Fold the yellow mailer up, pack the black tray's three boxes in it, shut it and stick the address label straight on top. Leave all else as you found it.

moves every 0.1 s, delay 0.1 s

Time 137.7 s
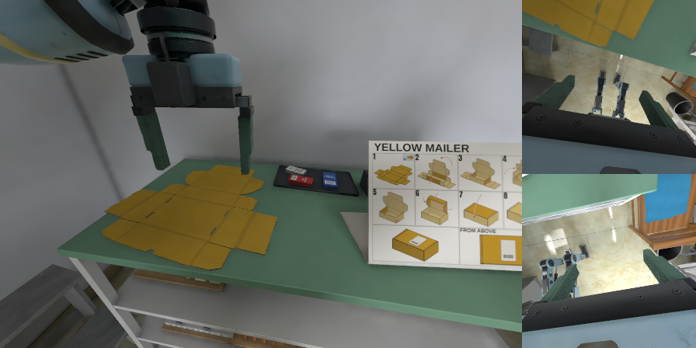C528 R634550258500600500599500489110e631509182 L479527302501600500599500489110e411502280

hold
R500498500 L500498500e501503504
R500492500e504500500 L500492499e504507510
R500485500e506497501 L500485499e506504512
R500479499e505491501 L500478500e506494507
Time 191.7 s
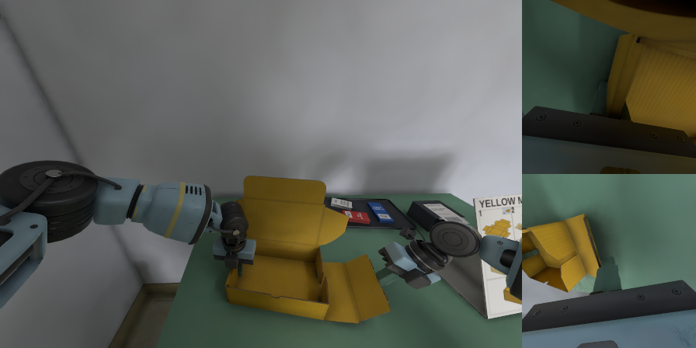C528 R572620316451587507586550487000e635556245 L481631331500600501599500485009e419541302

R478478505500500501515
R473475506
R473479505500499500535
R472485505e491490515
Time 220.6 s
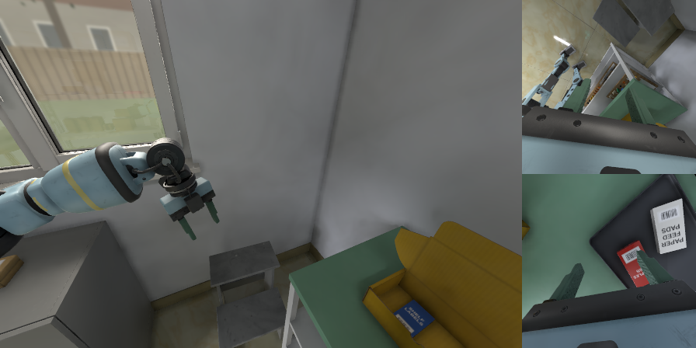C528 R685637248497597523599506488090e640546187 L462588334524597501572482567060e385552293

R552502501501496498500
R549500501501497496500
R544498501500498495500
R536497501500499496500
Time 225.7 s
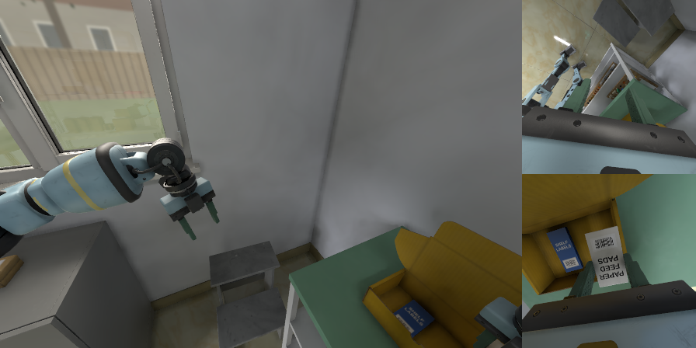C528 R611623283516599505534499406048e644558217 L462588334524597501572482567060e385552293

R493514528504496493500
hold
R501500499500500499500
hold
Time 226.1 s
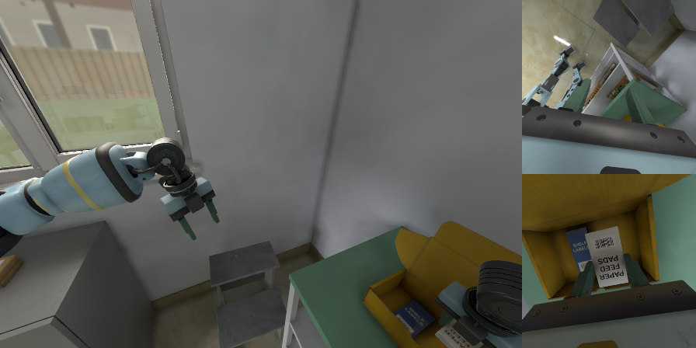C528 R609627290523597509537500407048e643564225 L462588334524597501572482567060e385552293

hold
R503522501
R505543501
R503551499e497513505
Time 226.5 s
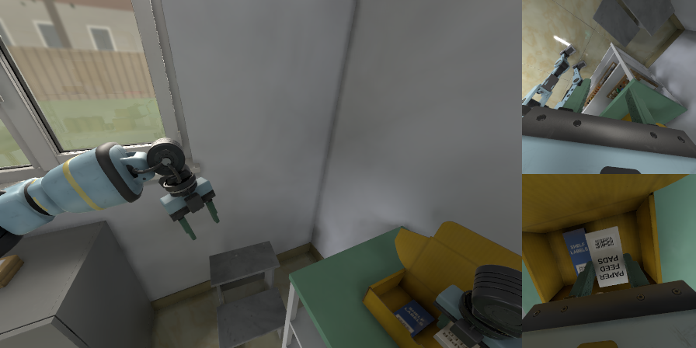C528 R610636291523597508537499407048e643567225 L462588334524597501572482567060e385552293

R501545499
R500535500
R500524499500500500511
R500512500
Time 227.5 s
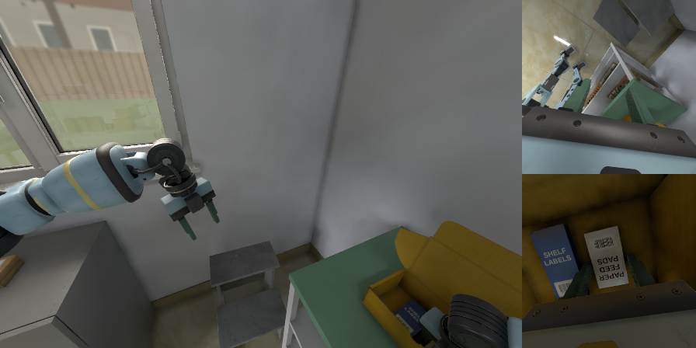C528 R610652291523597509537500407059e641573228 L462588334524597501572482567060e385552293

R499468500
R499461499
R498460499
R498461499
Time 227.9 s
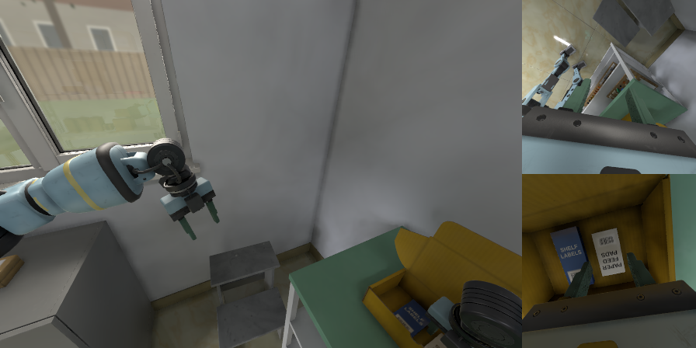C528 R610637290523597509537500407059e643567225 L462588334524597501572482567060e385552293

R501463497500500500539
R513476483502496498500
R524491468503491496535
R531499461503488495500
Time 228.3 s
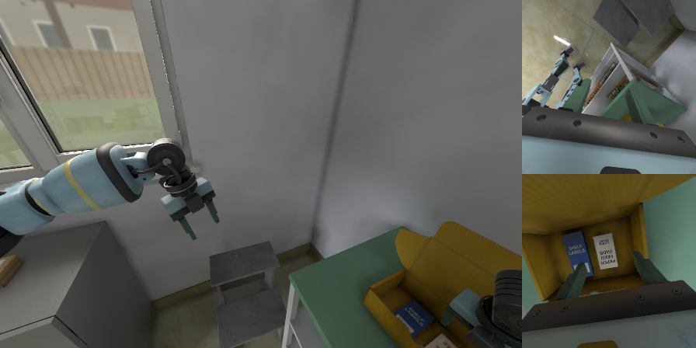C528 R616626281525596514545501411099e645558214 L462588334524597501572482567060e385552293

R534501461504486495500
R535503464503484496500e489458447
R536504465502482496500e484461451
R538506468502481496500
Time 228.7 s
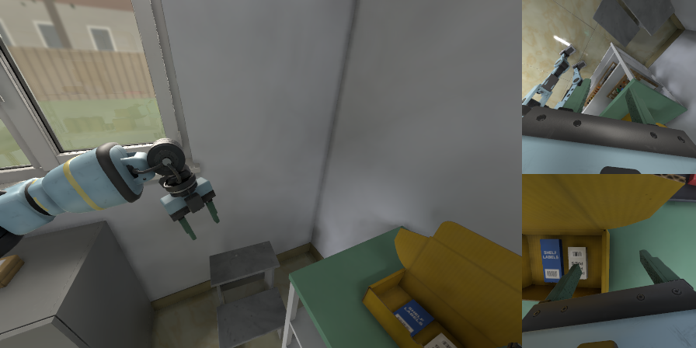C528 R630627268527593524563501423099e641539192 L462588334524597501572482567060e385552293

R540507470501479496500
R541508474500476496500
R541509477499475496500
R536507483499478497500
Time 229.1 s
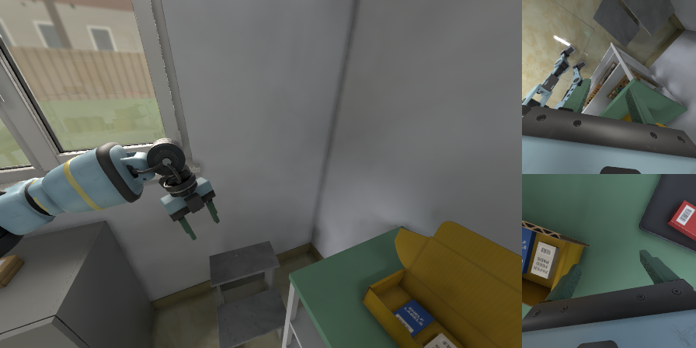C528 R647631256522592533586497449099e634526183 L462588334524597501572482567060e385552293

R529504488499482498500
R526503491498483499500e500480525
R521502493498486499500e501482528
R514501496499491500500e501488523
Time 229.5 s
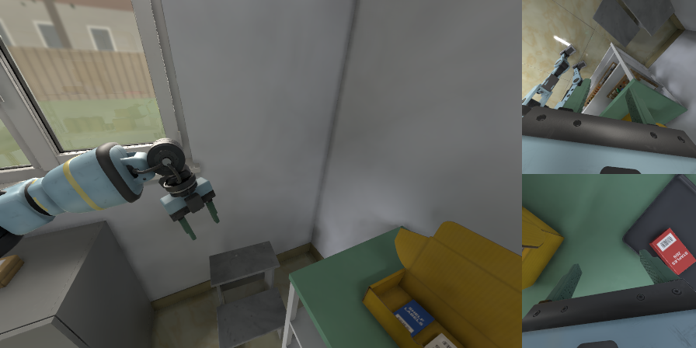C528 R659633251516592536596495471099e634517192 L462588334524597501572482567060e385552293

R511500498500494499500e501493515
R512499498500495498500e501503499
R511500497499495499500
R509501497498495501500
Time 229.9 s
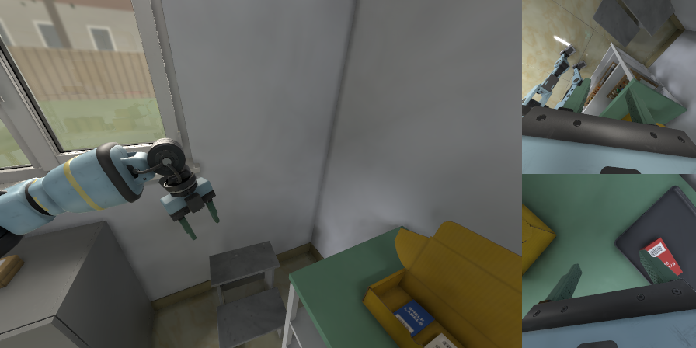C528 R664633251514592536598493479099e634519192 L462589334524597501572482567060e385552293

R508501498499495501500
R508501498499495500500
R509502498499495500500
R509501498499495500500
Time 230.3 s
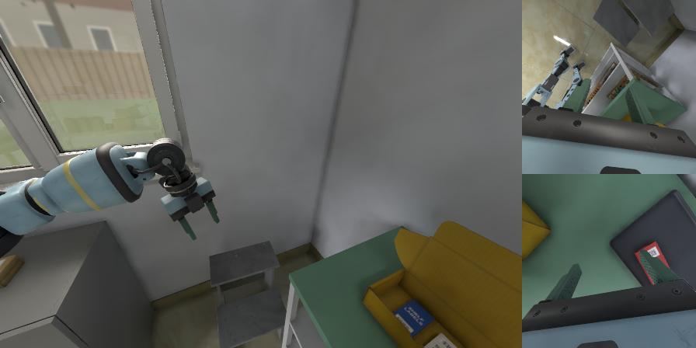C528 R667633250511593536599494487099e635525185 L462588334524597501572482567060e385552293

R513501496498494500500
R527502492495489501500
R541504489493484502500
R546509487492483504500
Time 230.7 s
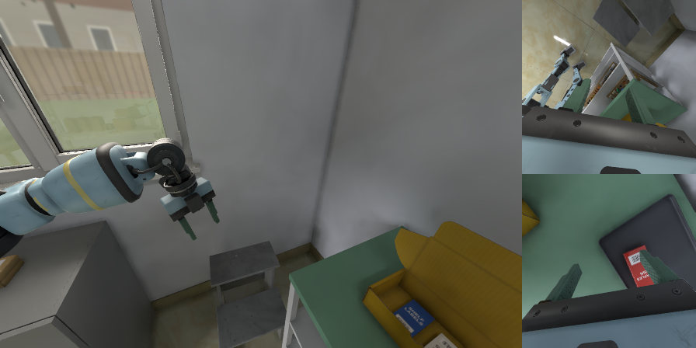C528 R679634247504595531600495503099e637535183 L462588334524597501572482567060e385552293

R540512487492486504500
R523508493495492502500
hold
R501500499
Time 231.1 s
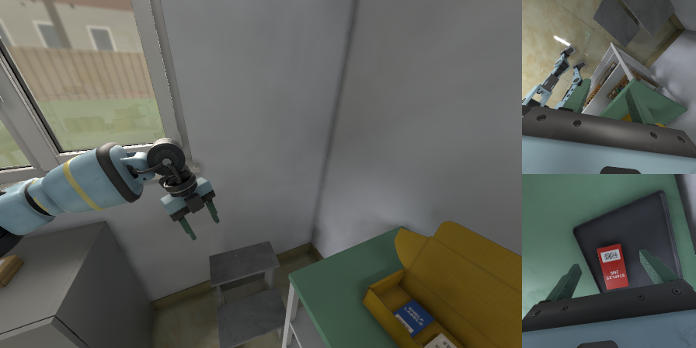C528 R689637244496597524599500517099e640543189 L462588334524597501572482567060e385552293

hold
hold
R501512495499500500477
R502523490499500500470
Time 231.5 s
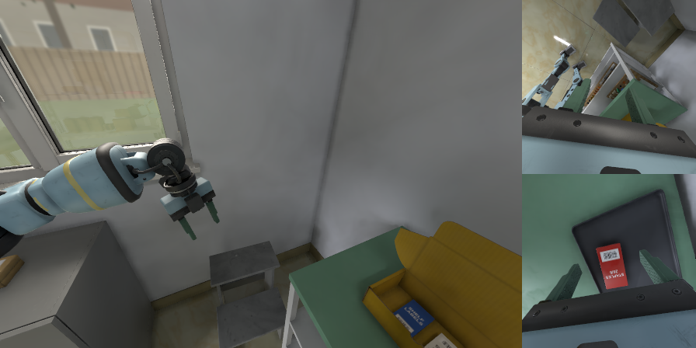C528 R690639243496597524599500517099e641544190 L462588334524597501572482567060e385552293

R502526491
R502523495
R501521498
R500519499500500500460
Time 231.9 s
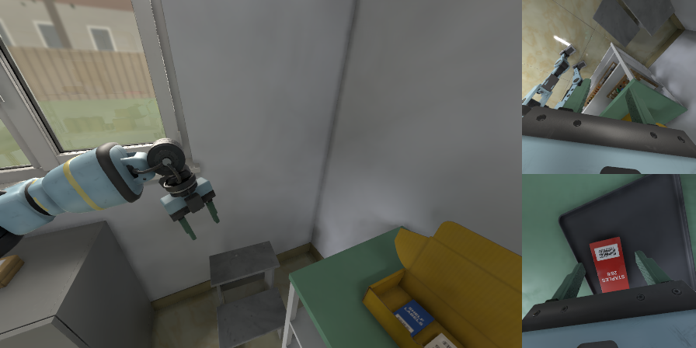C528 R690650240496597523599500517071e642548194 L462588334524597501572482567060e385552293

R501511500500500500471
R500504500
hold
R500501500
hold
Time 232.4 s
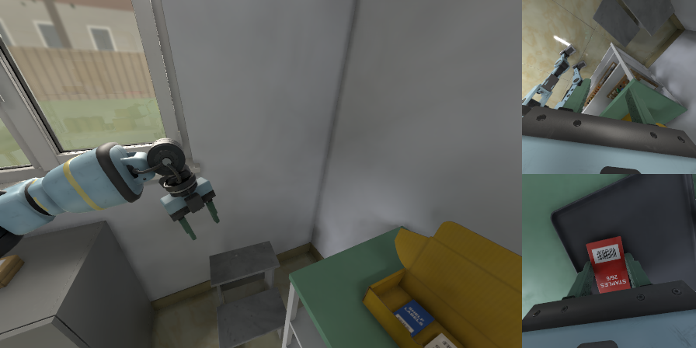C528 R691652240496597523599500517051e643550195 L462588334524597501572482567060e385552293

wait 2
R500499500
R500490500
R500480500
R500474499
R496474500500501501500
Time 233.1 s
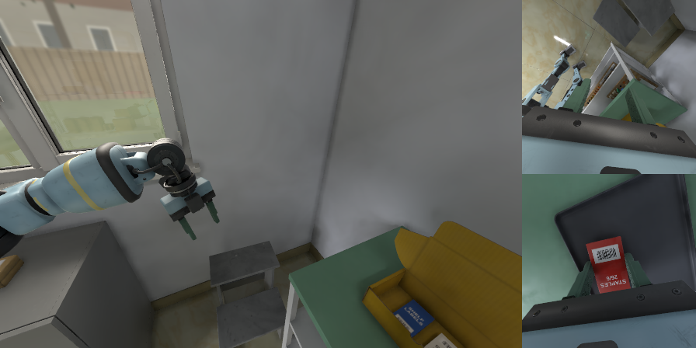C528 R690647240496597523599500517051e641546192 L462588334524597501572482567060e385552293

R477483502500507503500
R456491505501512505500
R446492507502514506500
R445489507502514507500
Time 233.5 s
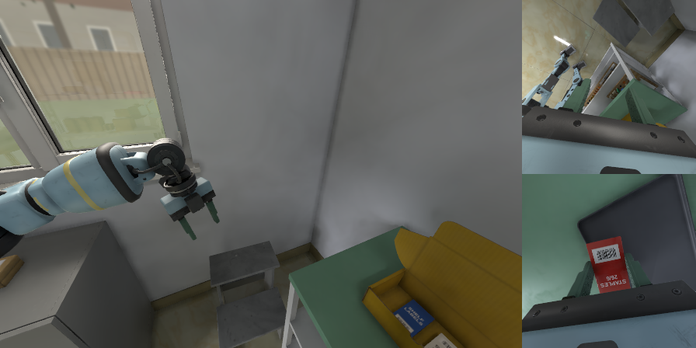C528 R678640241494597525600505505051e638537185 L462588334524597501572482567060e385552293

R447485508502513508500
R448482509503513509500
R449480510503512509500
R449478512503512509500
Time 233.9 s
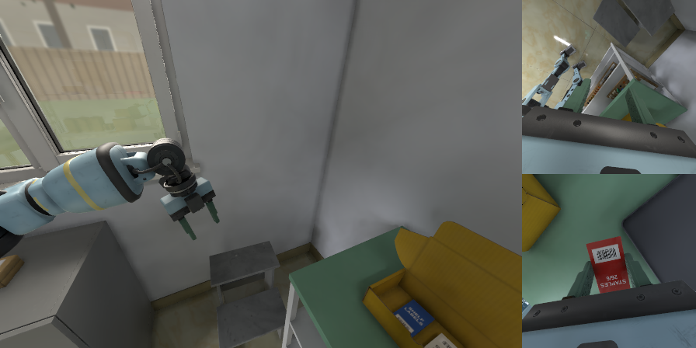C528 R655633245489595529598516485051e632526180 L462588334524597501572482567060e385552293

R452476515503511509500e489476499
R453476519502511508500
R456479524500511507500
R460483529498511506500
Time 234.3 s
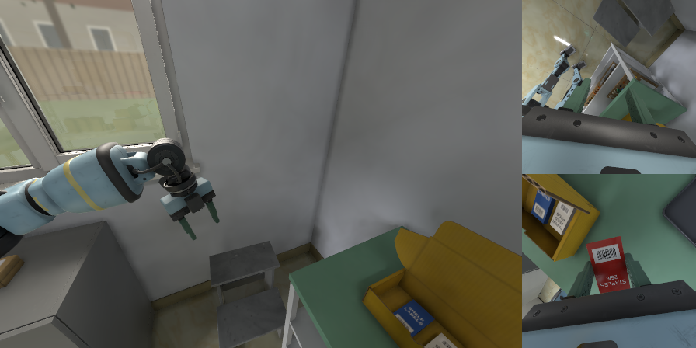C528 R634623252484592534591528469051e629515183 L462588334524597501572482567060e385552293

R466489532496510503500e503482537
R472495533495509501500e506489541
R477500533495510499500e506493544
R483503532494510498500e504494549
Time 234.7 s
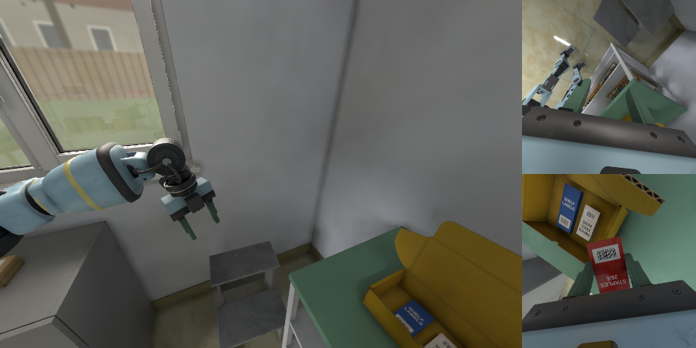C528 R620620265485594530585528454051e630509201 L462588334524597501572482567060e385552293

R486505532494510497500e502496552
R488506533494511496500e499497554
R488508537494513494500e499505555
R489509540493515493500e499513554
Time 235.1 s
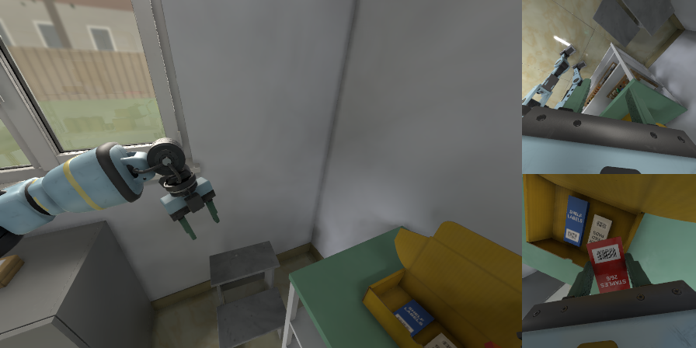C528 R614623279495597522578518439051e631508225 L462588335524597501572482567060e385552293

R489510544494519492500e492513560
R490508548496521491500e484512563
R489505551498525491500e485517556
R490500551501528492500e487522545 Le500501500
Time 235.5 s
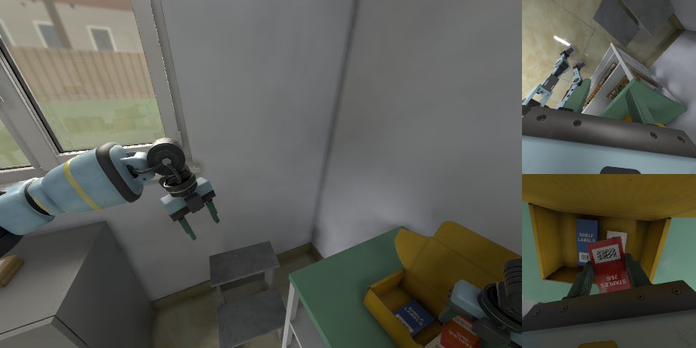C528 R609627298513598512558502419051e625515250 L462588334524597501572482567060e385552293

R493499534502521495500e491517529
R497498513e497506509
R500498502e499500501
R500499499500500500500
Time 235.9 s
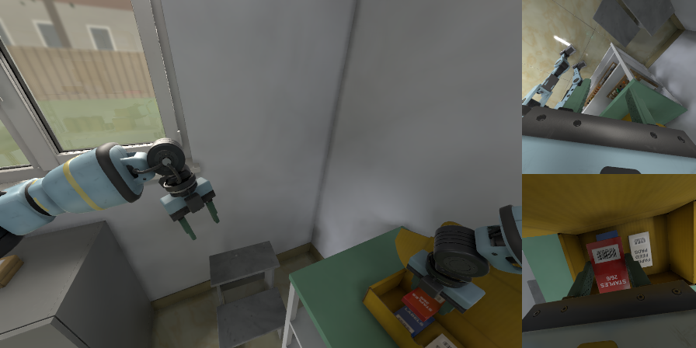C528 R607626310522597509537500407051e623519257 L462588334524597501572482567060e385552293

hold
R499500501
R500515499e508517501
R502533497e509529507
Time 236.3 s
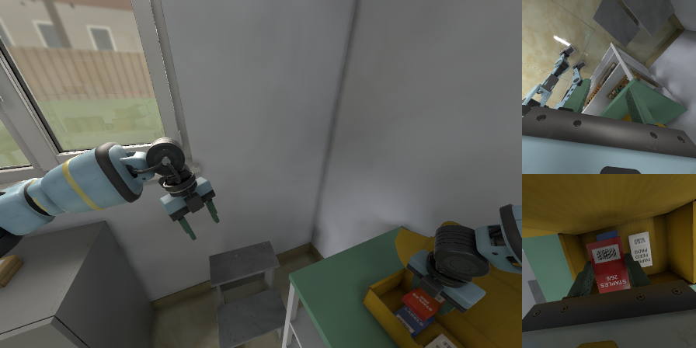C528 R607627310522597509537500407051e624521258 L462588334524597501572482567060e385552293

R503542497e503527513
R501539499e497524517
R499529500
R499521501501500500511
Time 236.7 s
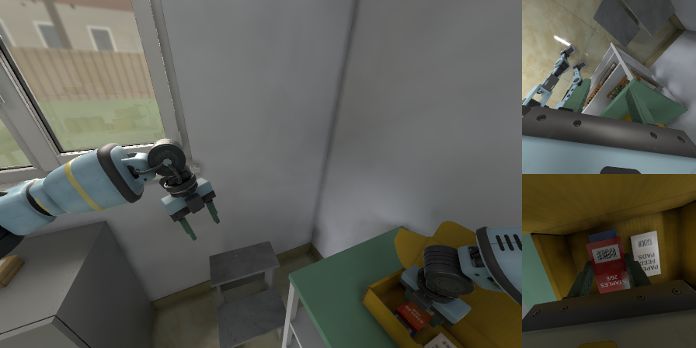C528 R607644309522597508537499407051e624532264 L462589334524597501572482567060e385552293

R500512500
hold
hold
hold
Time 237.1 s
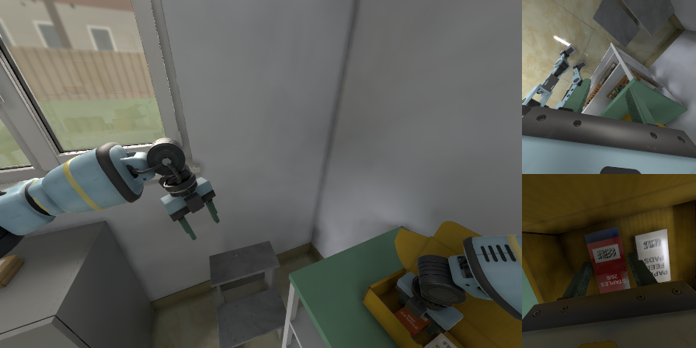C528 R608648309522597509537500407062e623534266 L462588334524597501572482567060e385552293

hold
R500499500
R499483499
R498462499
R498451499
R497451499
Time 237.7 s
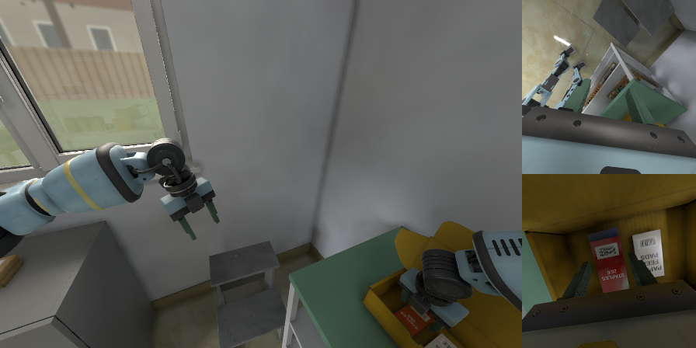C528 R607637309522597509537500407062e625526259 L462588334524597501572482567060e385552293

R487456502499497503500
R474463505499494507500
R467467507498492509500
R466468507498491510500
